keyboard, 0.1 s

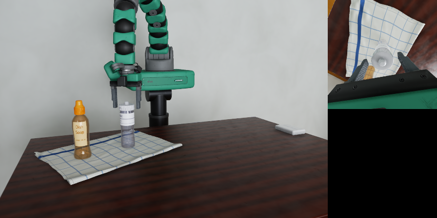R -144 179 980, -1 100 0, 97 1 -25, 83. Camera 347, 0 20 98, 100 1 0

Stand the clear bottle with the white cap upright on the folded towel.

> r20
